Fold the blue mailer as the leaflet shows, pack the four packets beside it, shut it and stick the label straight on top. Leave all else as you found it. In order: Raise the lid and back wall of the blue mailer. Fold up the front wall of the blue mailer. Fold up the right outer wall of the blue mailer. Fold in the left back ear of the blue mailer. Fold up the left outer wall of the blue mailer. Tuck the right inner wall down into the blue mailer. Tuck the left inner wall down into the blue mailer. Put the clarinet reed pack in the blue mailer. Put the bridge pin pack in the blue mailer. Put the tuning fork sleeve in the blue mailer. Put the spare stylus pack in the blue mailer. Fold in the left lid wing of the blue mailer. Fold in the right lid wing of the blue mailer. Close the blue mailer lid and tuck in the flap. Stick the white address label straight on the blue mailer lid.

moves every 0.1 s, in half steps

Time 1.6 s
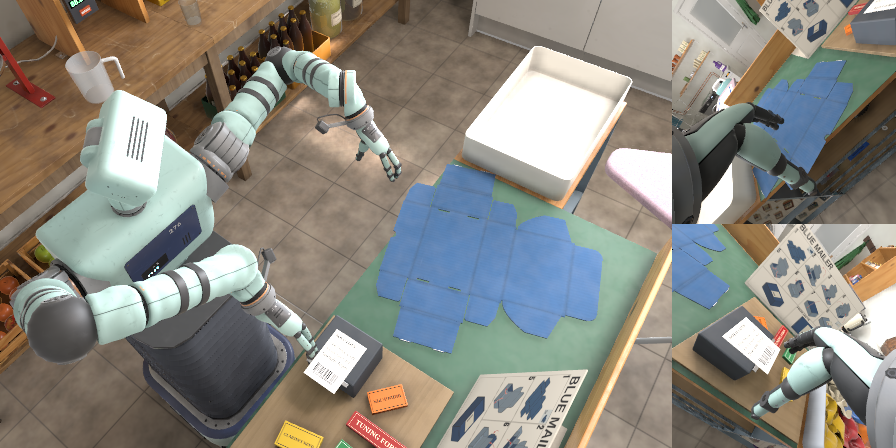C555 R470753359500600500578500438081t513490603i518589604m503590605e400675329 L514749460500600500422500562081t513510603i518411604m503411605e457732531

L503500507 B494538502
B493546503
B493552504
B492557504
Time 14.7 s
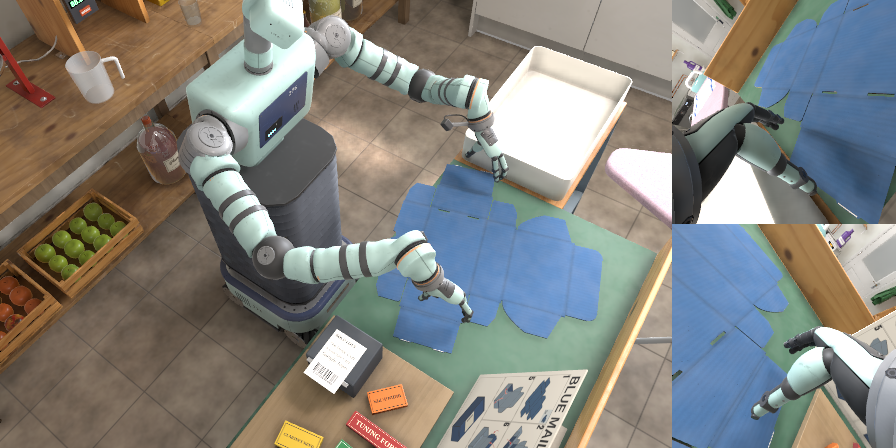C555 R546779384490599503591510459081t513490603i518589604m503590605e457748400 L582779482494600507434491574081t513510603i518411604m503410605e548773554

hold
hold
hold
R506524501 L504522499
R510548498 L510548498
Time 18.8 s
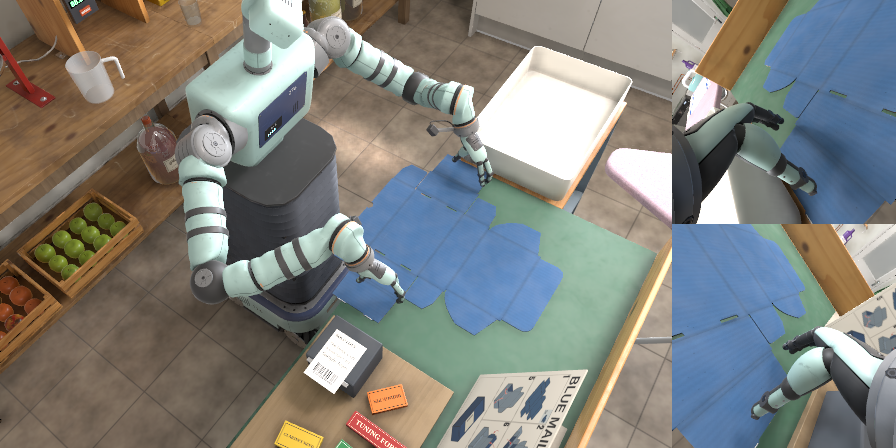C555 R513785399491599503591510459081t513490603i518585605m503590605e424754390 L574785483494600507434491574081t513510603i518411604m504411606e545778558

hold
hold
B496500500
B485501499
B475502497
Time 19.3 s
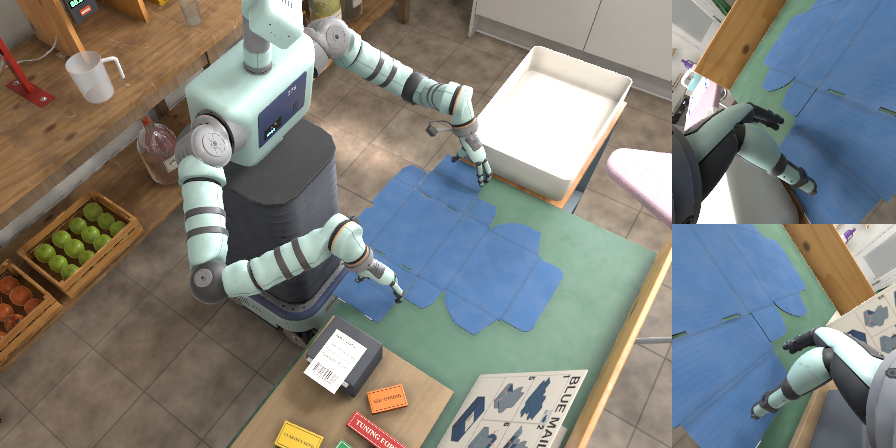C555 R511786400490599504591511459081t513490603i518585605m503590605e422754392 L573786484494600508434490574081t513510603i518411604m504411606e542778560

B474501497
B483500498
hold
hold
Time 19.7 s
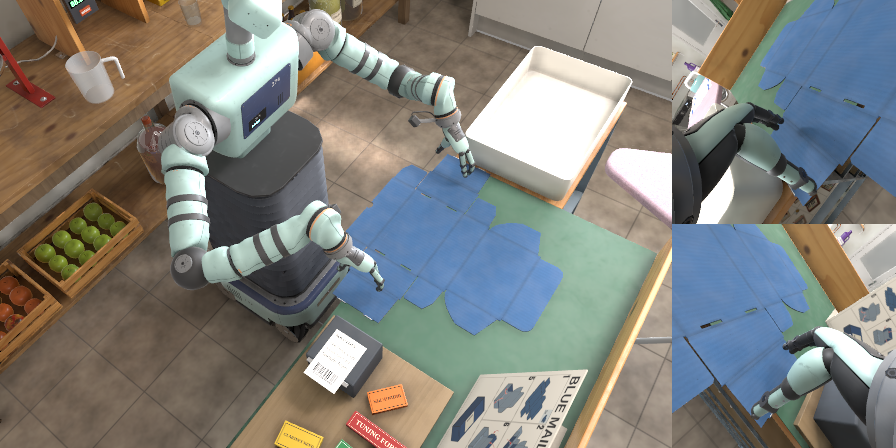C555 R502784406491600503591509459081t513490603i518585605m503590605e415754396 L564784490495600507434492575081t513510603i518411604m504411606e537778563

hold
hold
hold
hold
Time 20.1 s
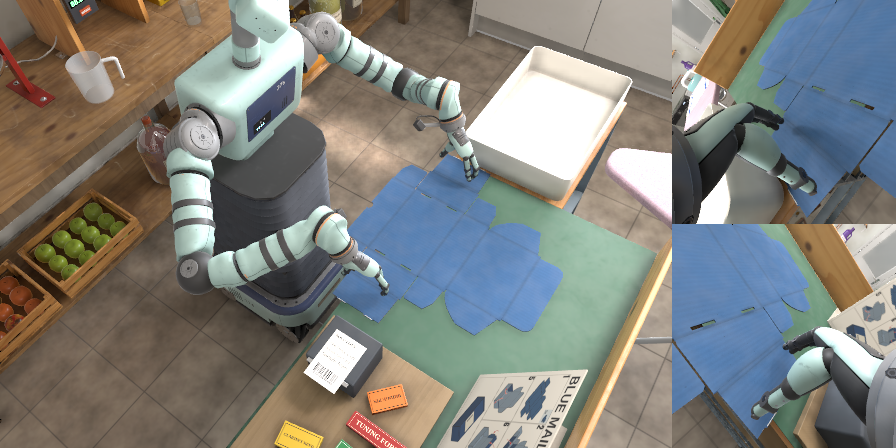C555 R504785405491599503591510459081t513490603i518585605m503590605e415754396 L566785489494600507434491575081t513510603i518411604m504411606e537778563

hold
hold
hold
R515472492504504499500t500501500i500501500m500499500 L494474483496500497500
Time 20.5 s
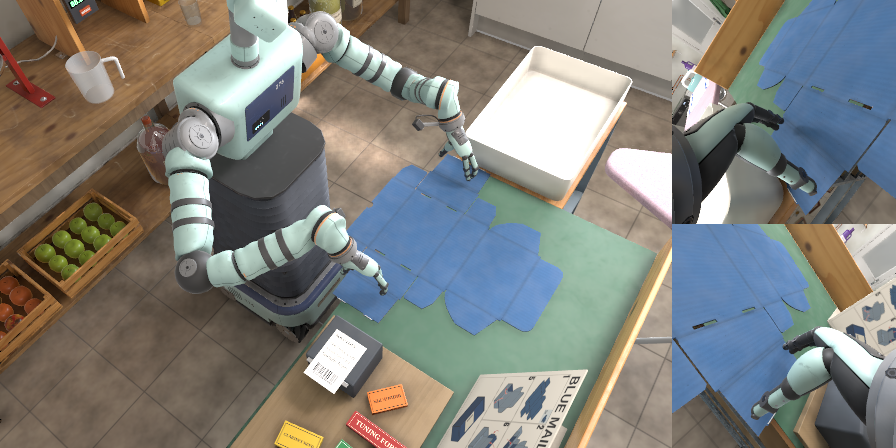C555 R504785405490599504590510459081t513490603i518585605m503590605e415754396 L566785489494600507434491575081t513510603i518411604m504411606e537778563

R529450484509510497500t500506501i500496500m500493500 L483454463493498493500
R533464483514518498500t500512501i500490500m500488500 L462472446489496490500
R531488484519524497500t500508501i500490500m500488500 L441498434486494488500
R532498487521526495500t500506500i500498499m500495500 L430506429484494485500e467532453
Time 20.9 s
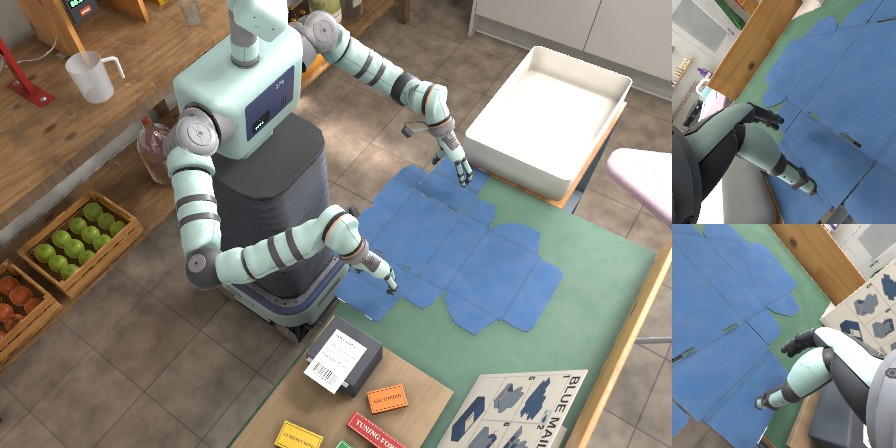C555 R511779402493599515585514449066t513499605i517576606m503579605e422751396 L559780477501600500432501573081t513510603i518411604m503411606e536778555

R532498489521528495500t500505500i500498500m500495500 L426508430482494485500e463532450
R530498490521528495500t500506500i500498500m500499500 L421510435484494487500
R530498490521526495500t500518500i500488500m500493500 L418512441488492488500
R532498489519526495500t500504500i500499500m500499500 L418510443490492488500
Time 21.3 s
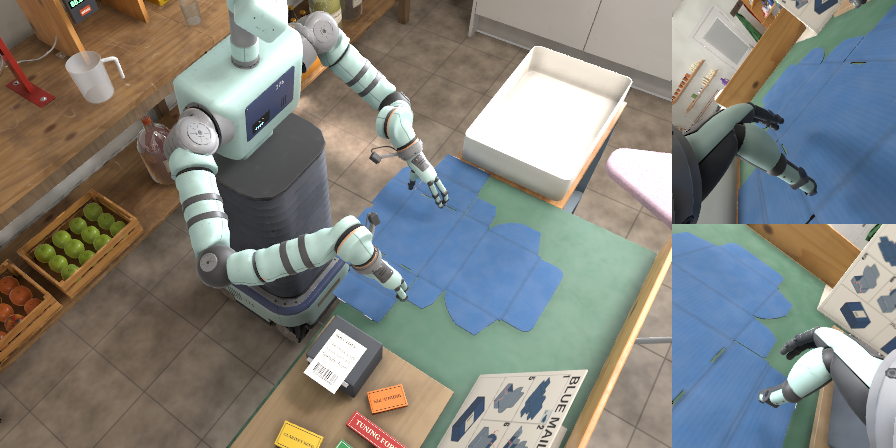C555 R519779399501594533573522435054t513507605i517572606m503575605e428751398 L542783461512599489429516568081t513510603i518411604m503411606e528785544

R530498488519528495500t500497500m500499500 L418510443489492490500
R530498490521528495500 L418512443489492490500e463506448
R532498491521526493500 L421510448489492490500e483488455
R532500491521526495500 L452504469493496493500e496486473
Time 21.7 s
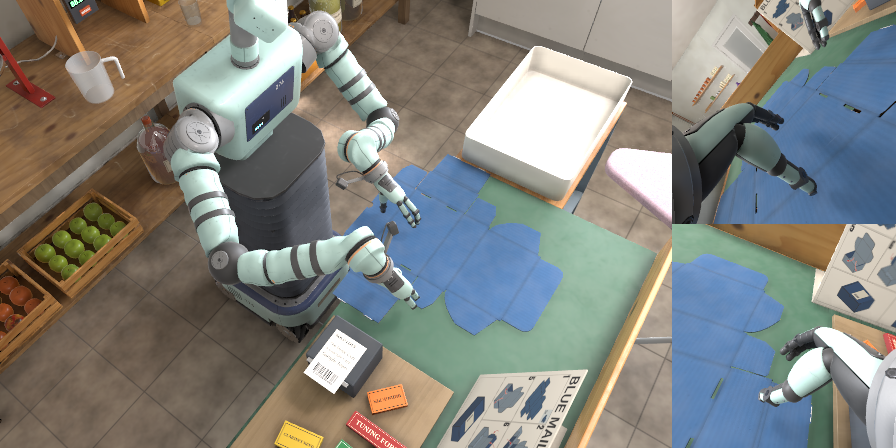C555 R526779397513587547559531426056t513505605i517574606m503574605e434751400 L525786448521596483426527562081t513510603i518411604m503411606e520786532

R532500491521528495500 L485500492e503492492
R531500493521528495500
R531498493519526495500
R529498492519526495500
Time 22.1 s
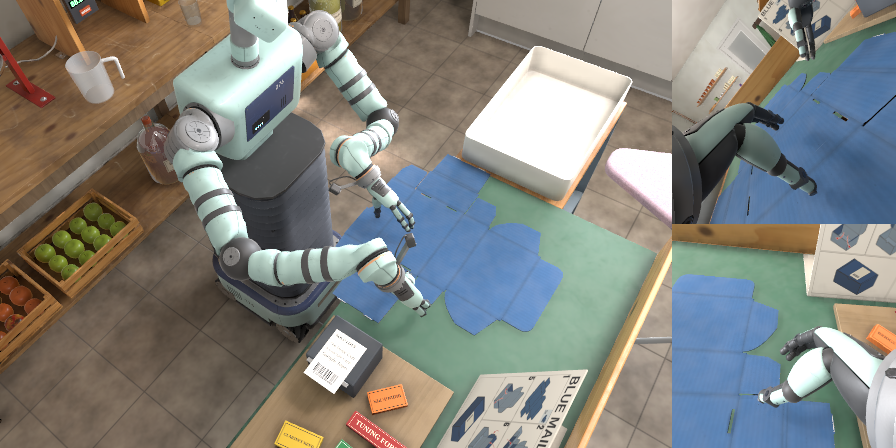C555 R534780394526578557545543421057t513504605i517574606m503574605e440751403 L523786447522596482426528561081t513510603i518411604m503411606e520785531

R528500490519528493500
R524502489518530491500
R520502489514530490500
R520502489514530490500
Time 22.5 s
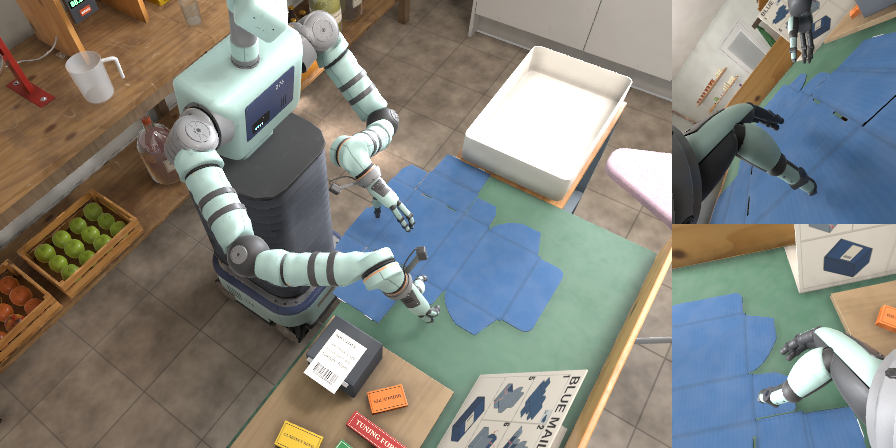C555 R540780392543568560530552420057t513504605i517574606m503574605e443752404 L523786447522596482426528562081t513510603i518411604m503411606e520785531

R520504489514530488500
R522504491514530488500 L499510504
R520506491514530490500 L499522504498500498500
R517522492511524492500 L500526502
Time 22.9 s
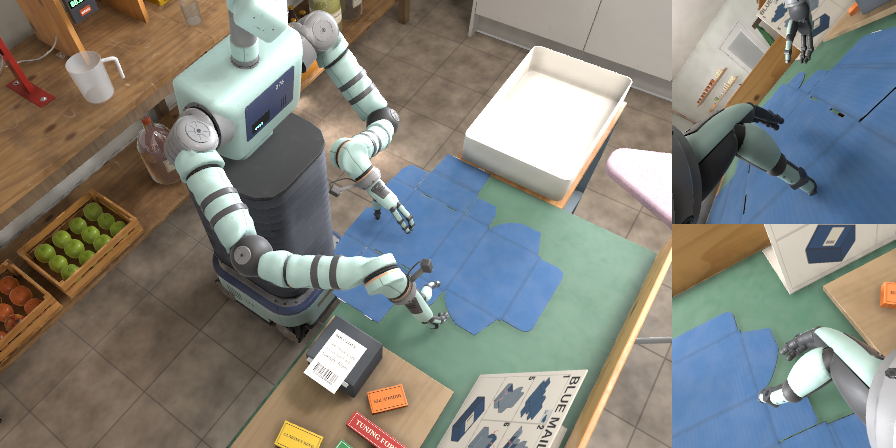C555 R546782389561557555516559421057t513504605i517574606m503574605e444755406 L523789447522596481427529561081t513510603i518411604m503411606e520786533

R513534496507518493500 L500524502498500498500
R506524499503510496500 L499514504
R502506502500504498500
L498498502
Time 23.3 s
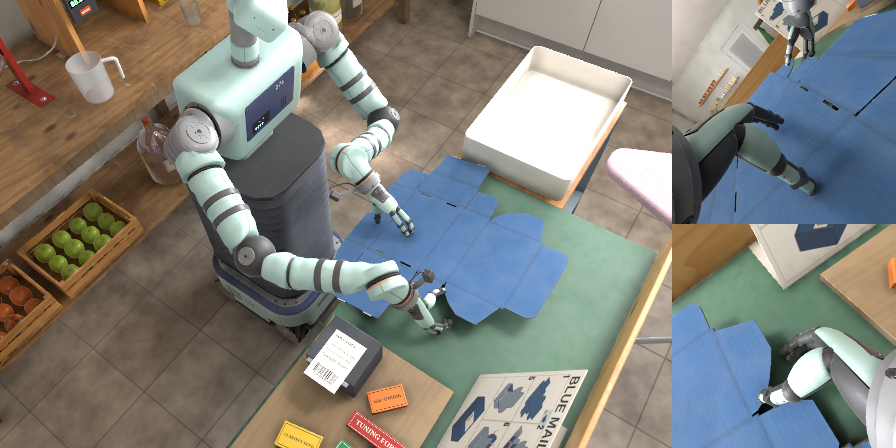C555 R548787388568553551511562422057t513504605i517574606m503574605e445758408 L523793447523595481427530561081t513511603i518411604m503411606e520787534

hold
hold
hold
R511496520
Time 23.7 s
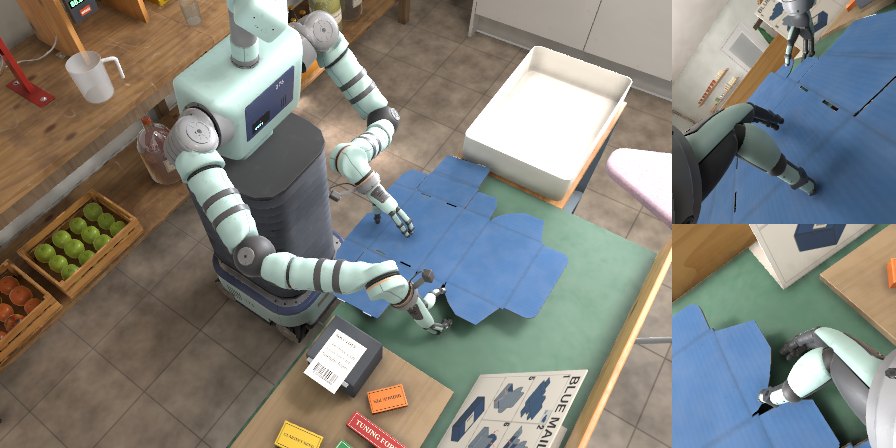C555 R548787388568553551511561422057t513504605i517574606m503574605e445758408 L523793447523595481427530561081t513510603i518411604m503411606e520787534

R523496536 L500498502500500502500
R528496543 L502502500507500509500e503492492
R526498540 L504508499515500519500e507484483
R515498524 L505508497519500523500e513476478
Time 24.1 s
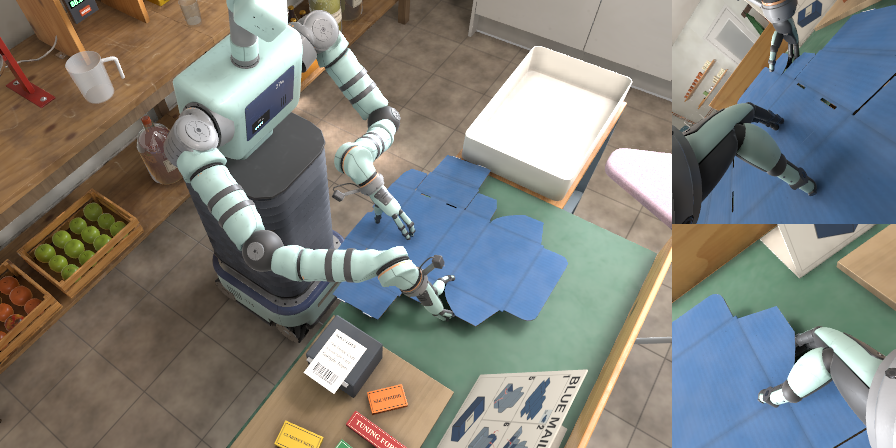C555 R554787396568553551511561422057t513504605i517574605m503574605e449758411 L523794447514598488425518563081t512510603i518411604m503410605e521785532

L504510499520500525500m500499500e517472478
L505508497522500526500t501501500e519468479
Ri501499500 L506508499521500523500e519468481
L504510501514500516500m501502501e512480490
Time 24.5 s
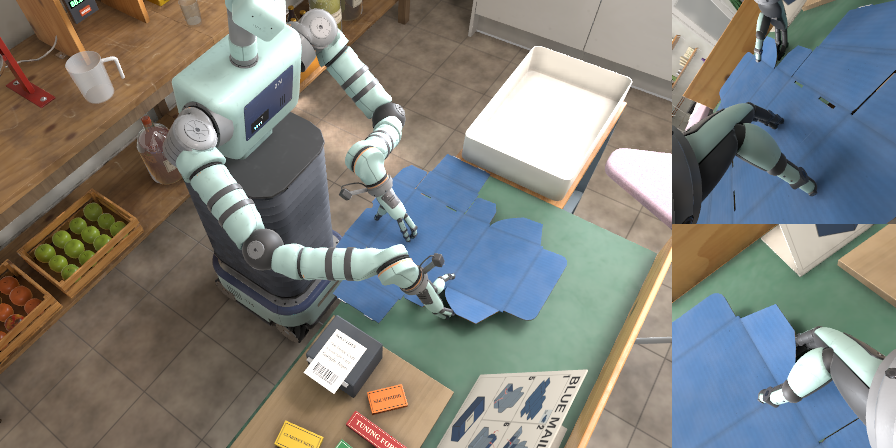C555 R554787396568553551511561422057t513504605i517575605m503574605e450758411 L523793446499600502423498564081t513511603i518411604m503409604e524778527

hold
Lm501503502
Lm501503503
R501494506498498500500
R502488527491490493500i501499500 L504514499505500509500
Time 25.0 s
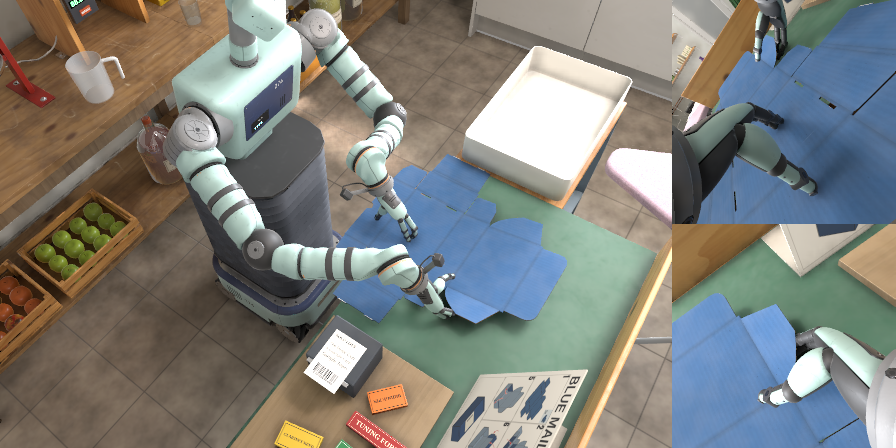C555 R554787397568553551511561422058t513504605i518575605m503574605e450758411 L523793446499600502423498564081t513511603i518411604m503409604e525777527

R503480549484482487500 L507514495506500511500m501503503
R493472560480478485500i500497500 L507516495508500511500m501502503
R483468562480478485500 L507518493508500511500
R472466554483476481500i500493501 L507518493508500511500m502498503e505490493
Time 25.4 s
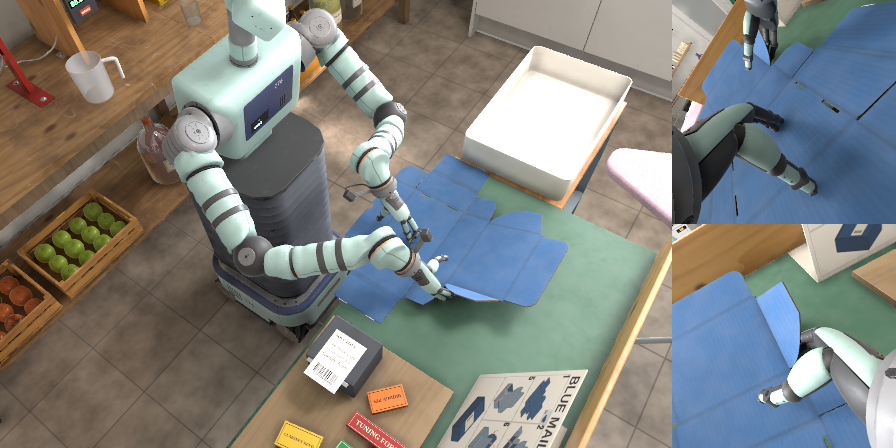C555 R552782408566553553528547417061t513504605i518581604m503575605e443762409 L525792445497600504423495563081t513511603i518411604m502415605e525776525

R467468544483474479500i500490501 L505520495508502511500m503495502e509486495
R465470533485474480500i500489501 L505520497506502511500m503492502
R464470527485472478500i500489501 L500522500m504489501
R462476525487472476500 Lm504486501
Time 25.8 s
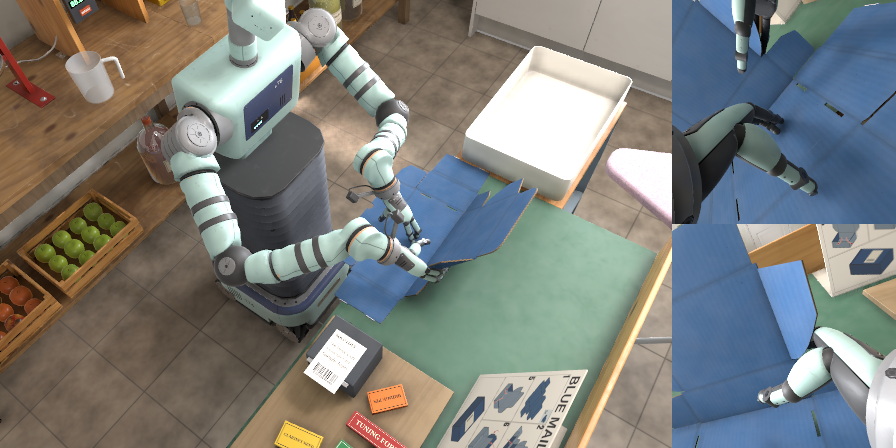C555 R543775415564550558550530419058t513504605i518575605m503575605e432766405 L526792444495600505423493563081t513511603i518411604m502419606e527773524

R460480526487472476500 Lm504485500
R460486526489472476500i501492501 Lm505483500
R457492528489472476500i501491501 Lm505481499
R456502526491472476500m500497499 Lm506480498
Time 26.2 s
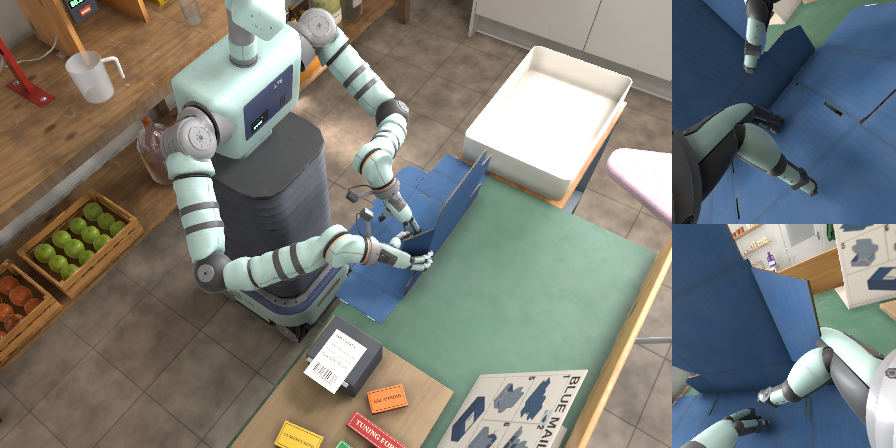C555 R534772420561543567569513429057t513504605i518572606m503576606e419770403 L526792444495600505423493563081t513511603i518411604m502418606e526773524

R456510526493474477500i500495500 Lm506479497
R453518527496480483500 Lm506478497
R453522531500488490500t500502500i499500499m500498500 Lm506478496
R470516522501494496500t500507500i499498499m500495500 Lm506477496
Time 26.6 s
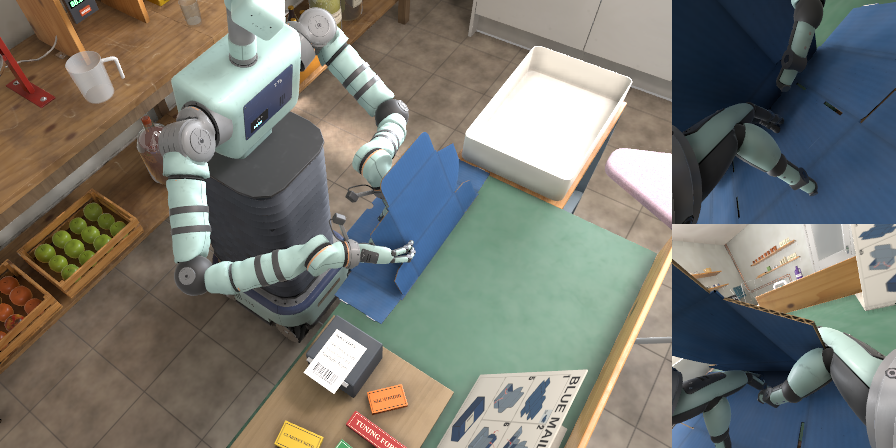C555 R523776427556537574579500439058t513504605i518571606m503578605e408774405 L526792444495600505423493563081t513511603i518411604m503417606e526773524

R495502505500498502500t500511500i499494500m500491500 Lm506476495
R527486484501506508500m500489500 Lm506477495
R551476469502514516500t500502500i500497500m500493500 Lm505480495
R552480463503518521500t500497500i500501500m500498500 Lm503486496
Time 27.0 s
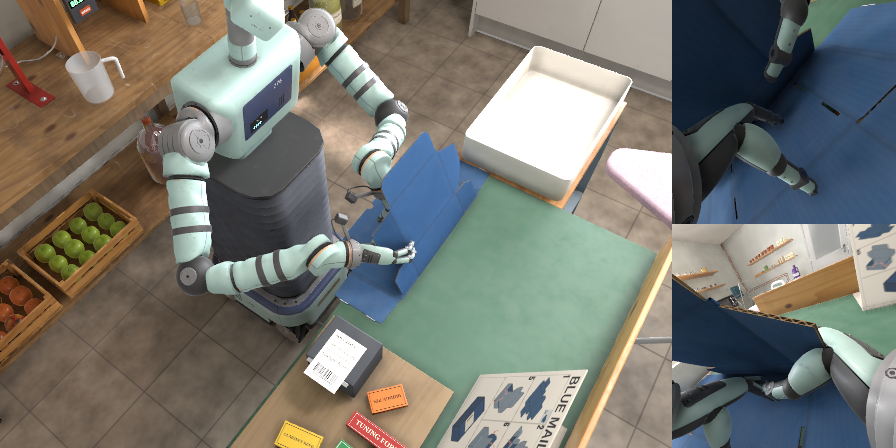C555 R527773424558539572577504436044t513514605i518567606m503573605e412772404 L525792444495600505423493563081t513511603i518411604m507398602e526774524

R542492460505522523500t500494500i500503500 Lm503495499
R532494460507524523500t500502500i500497500m500494500 Lm501503502
R524496459505522523500t500496500i500503500m500499500 Lm498509503
R508502449499506520500t500495500i500506500m500502500 Lm498511504
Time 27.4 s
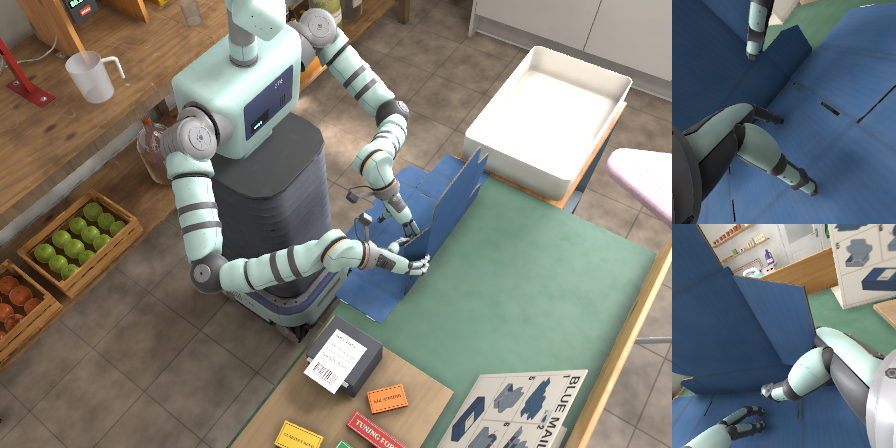C555 R534773415561546565565519426045t513511605i518568606m503570605e420766402 L525793444494600504423492564081t513511603i517411604m509393601e526774525

R491508438493488517500 Lm498514504
R480508432491478517500m500503500 Lm497516505
R476508432489474517500 Lm496518505
R478508434489474517500t500499500 Li501499500m496520505
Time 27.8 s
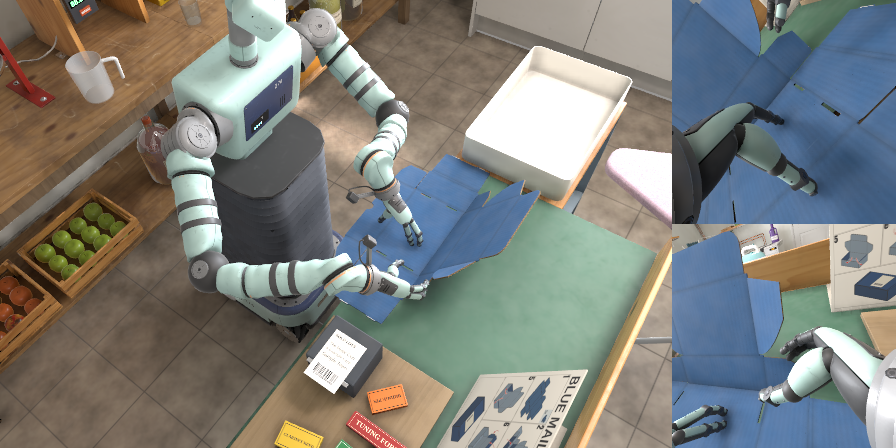C555 R530775401545556570572523435056t513505605i518575606m503574605e421759399 L525793443494600504424493564081t513511603i517412605m508396602e527774525

R479506440490476515500 Lm496521505
R487502466495486509500i500499500 Li502498499m496524505
R497498491497496504500 Lm496526504
Li502496499m495528504
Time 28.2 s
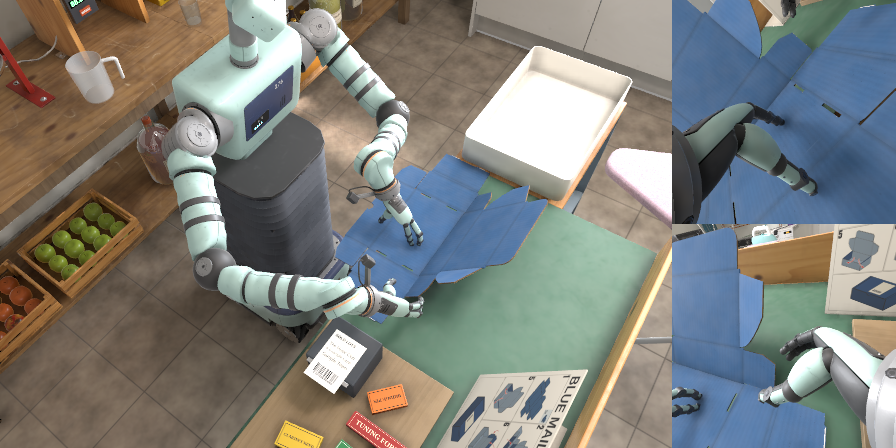C555 R527777392533562572578526442057t512505605i518574606m503574605e425755398 L526792443495600504424493564081t513511603i517414605m506400602e527773525

Lm496529504
Li501495498m496528504
Li501496498m497528503
Lm497528503
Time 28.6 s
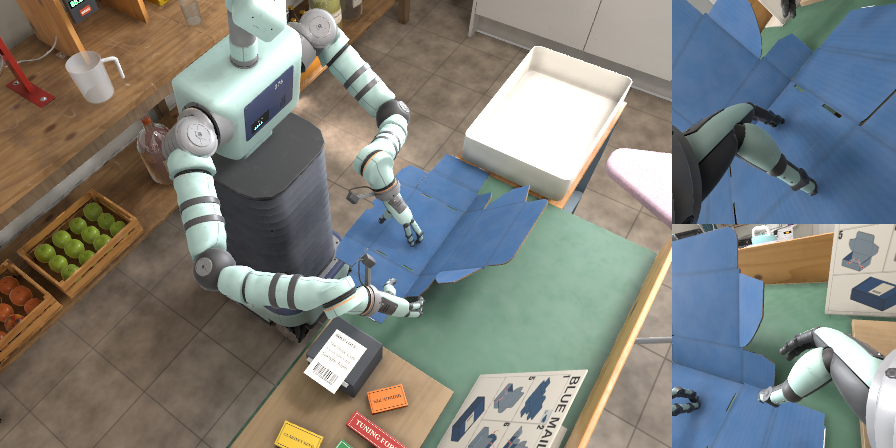C555 R527777392533562571577526442057t512505605i518574606m503574605e425755398 L526792443495600504424493564081t513511603i519412604m503405603e527773525

R501498504 Lm498529503
Li500496498m499528503
Li499497499m499527503
Li499499499m500523503
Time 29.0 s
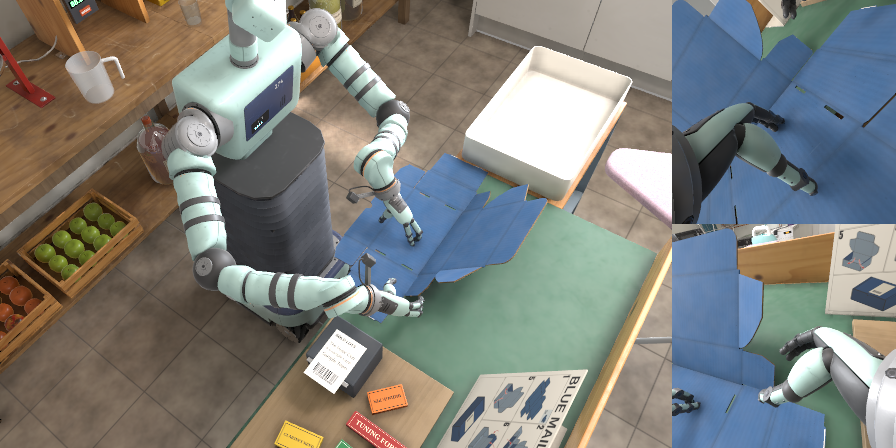C555 R527777392533562571577526442057t512505605i518574606m503574605e425755398 L526792443495600504424493564081t513511603i518411604m502413604e527773525

Lt499500500i499500500
Lm500521503
Lm501520503
R502500502 Lm501519503
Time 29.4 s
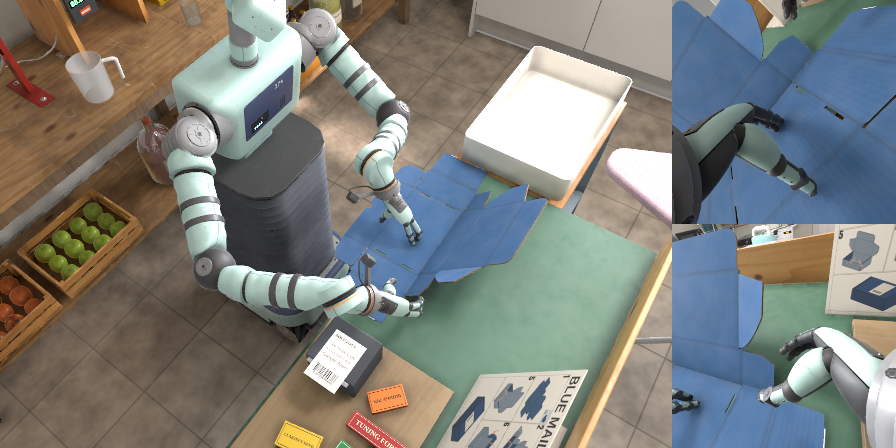C555 R527777392533562571577526442057t512505605i518574606m503574605e425755398 L526792443495600504424494564081t513511603i518411604m502414606e527773524

R499524506500498500500 Lm501518503
R494554513500496500500
R506550527 Lm501517502
R520530541500498500500
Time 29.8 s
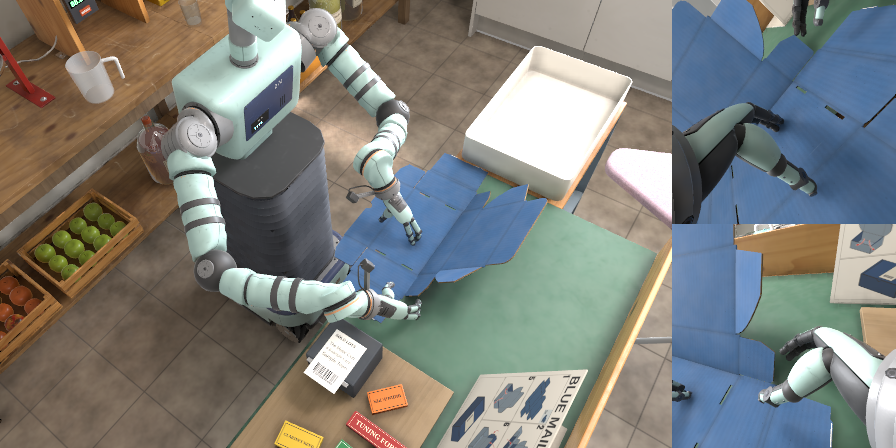C555 R527785395531562572578526444057t512505605i518574606m503574605e424760400 L526792443495600504423494564081t513511603i518411604m502413606e527773524

R515498551496498501500 Lm501516502
R494470552488498500500 Lm501515502
R483458556482496499500
R487458563476494500500 Lm500513503
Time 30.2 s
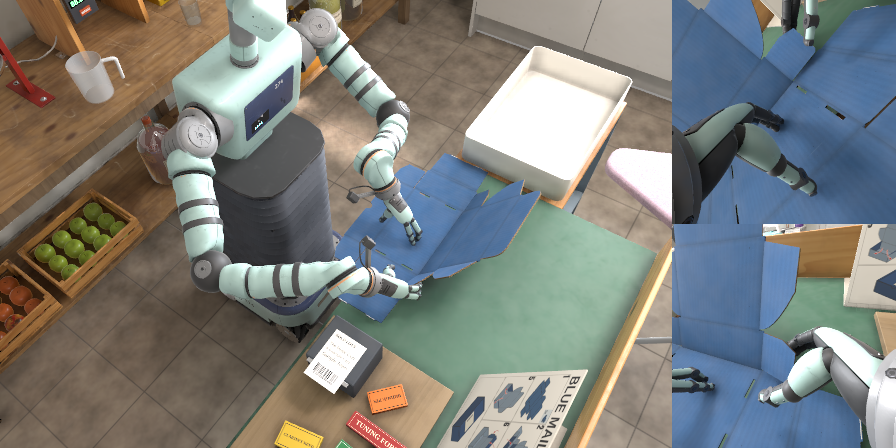C555 R526782407530568567579521443057t512505605i517575606m503574605e421758399 L526792443495600504423494564081t513511603i518411604m503414606e527773524

R504468569473494502500 Lm501513503
R524482570473496502500i501499500 Lm501512503
R543500563480496501500
R555514551486498500500 Lm501512502
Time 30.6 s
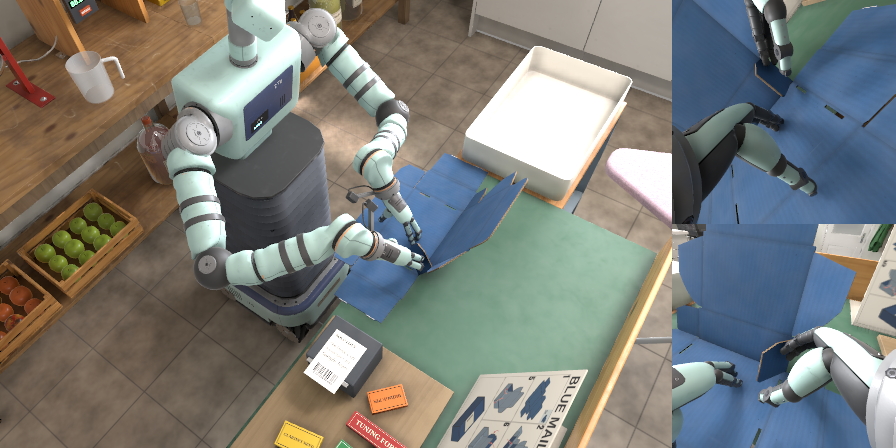C555 R530778421528580553581510442057t512505605i517574606m503574605e427755399 L526792443495600504423494564081t513511603i518411604m503413606e527773524

R540514530492498501500 Lm501512502
R515504508i501499499 L497522504m501511502
R478490483504500499500 L495504507500498502500
R449478460512502500500e446498482 L491484509493496493500m501509503
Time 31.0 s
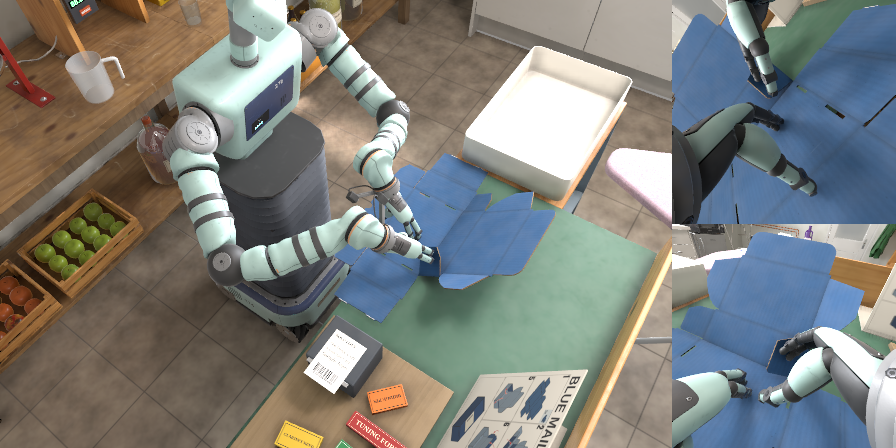C555 R534780422528581552581509442056t512505605i518573605m503574605e430756400 L526792444496600503423495563081t513511603i518411604m504415606e527774525

R437480446518502501500i500501500 L497476508493508493500
R441486438520502499500 L507482509498526498500m500493499
R454488459508492499500i499501501 L513492510500536502500m499490497
R466490487490478500500 L515496508499538504500m499490497
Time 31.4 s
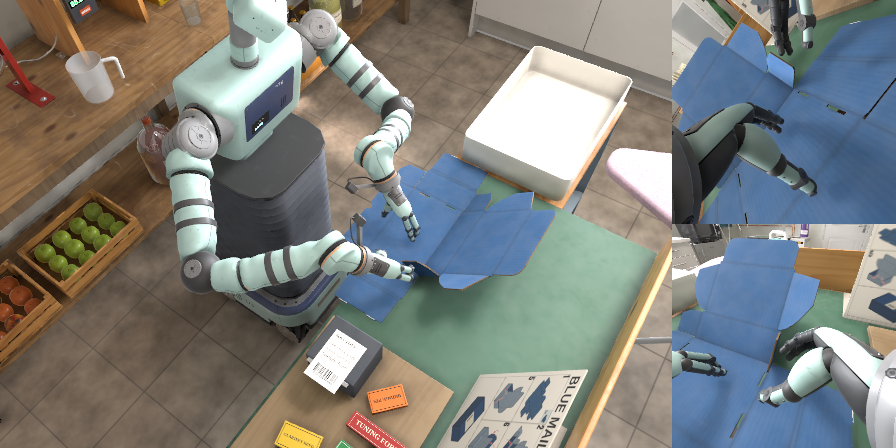C555 R522776411527575560582515445057t512505605i518574605m503574605e417755397 L527789445500600500434500575081t513511603i517411604m504416607e531773529

R471492502480472501500 L517496509499536504500
R473490504478470501500 L515496508500536502500
R473490506476470500500 L513496508500538502500
R471490504476472498500 L513496506500536502500
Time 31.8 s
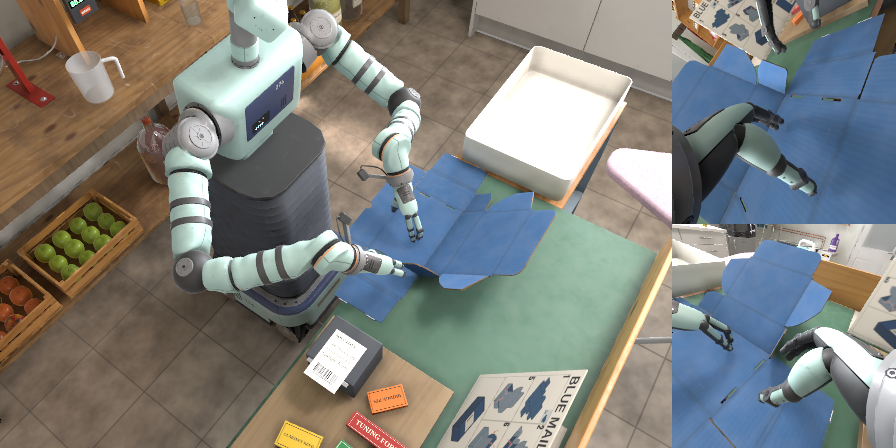C555 R515775411515585551592507462057t512505605i518574606m503574605e414752395 L530788446498600500458499591081t512511603i517411604m503411605e535771535

R471490504478472499500 L515496508500536502500
R471492506478470501500 L513494508500536502500
R473492506478470501500 L513496508500536502500
R473490506478472501500 L513496506500538502500
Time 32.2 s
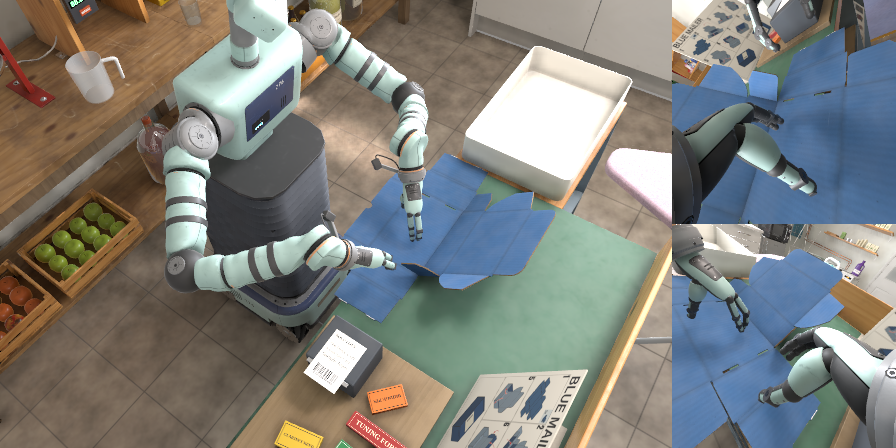C555 R509774411505592538599501483057t512505605i518574606m503574605e411750395 L533788447497600501485499599081t512511603i517411604m503411605e538770538

R473492508478472499500 L515496506500538502500
R472496512478470499500 L515494508498536502500
R475502518480470497500 L513494508498536502500
R480506527481470493500 L513496508500536500500
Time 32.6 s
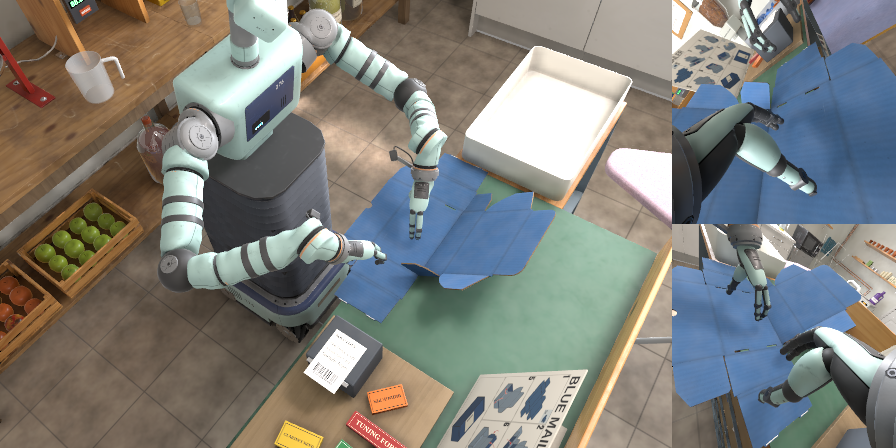C555 R503774413501597522600498506057t512505605i518574606m503574605e408749394 L537787448496600501513500599081t512511603i517411604m503411605e539768539

R481510532481470491500 L513496506500536500500
R479512533481470491500 L513496506500536502500
R479512533483470491500 L513496506500536502500
R479510531483470491500 L513496508500536502500
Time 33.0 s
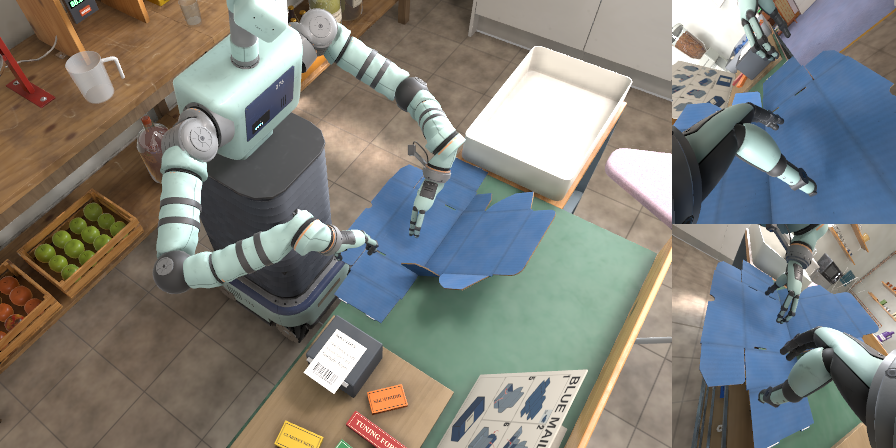C555 R498777419504600508595493529057t512505605i518574606m503574605e405751395 L540787449496600502541500591081t512511603i517411604m503411605e540765537

R479512531481468491500 L511506508503532505500
R479512533481468491500 L509520505505526509500
R479512533483470491500e493524507 L506526503505516507500
R479512531483470491500 L502524502
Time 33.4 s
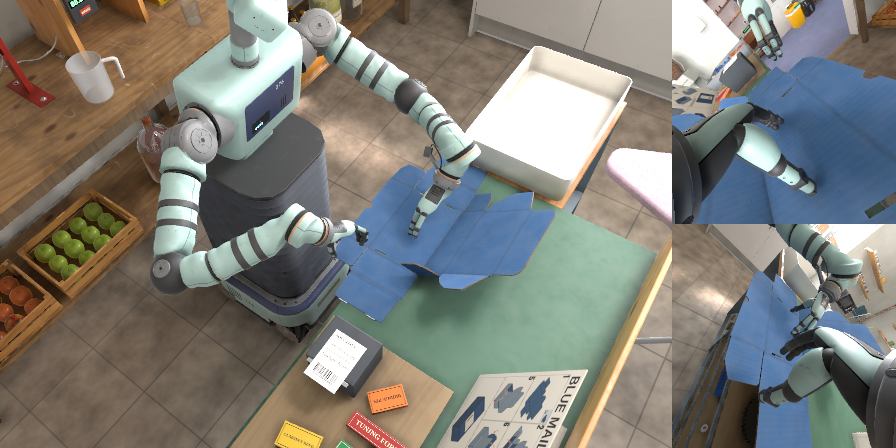C555 R494780425511599496585493552057t512505605i518574606m503574605e402755396 L542791450491599506558500582081t512511603i517411604m503411605e538763532

R479512531481470491500 L499522504
R479512533481470491500 L499522504
R479512531483470491500 L499522504
R481514530483470491500
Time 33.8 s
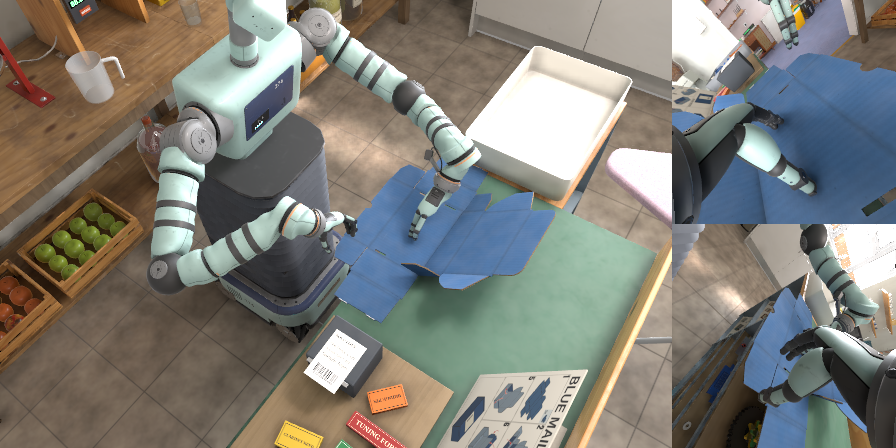C555 R489783432521597485570496571057t512505605i518574606m503574605e399758397 L542793450491600504558502582081t512511603i517411604m503409604e538765533

R485516532481472489500 Lm501501502
R488518539482474485500 Lm501501503
R495520550483478481500 Lt500499500m500501503
R502522557483484475500
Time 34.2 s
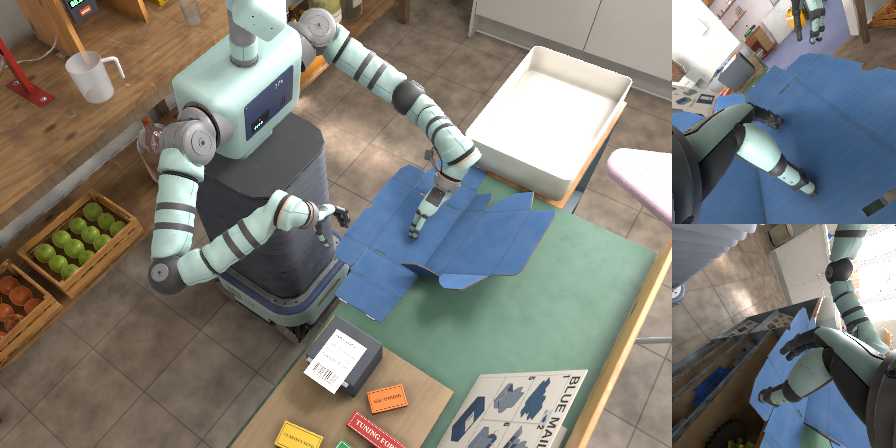C555 R487787441536591477555500584057t512505605i518574606m503574605e398764400 L542793450491600503558503582081t513511603i517411604m504410604e538765533

R505524561482486471500e501570536 L498518502
R505524561482486471500e499574544 Lm500501503
R504514541489490482500e499548532
R502502514497496493500 Lt500498501
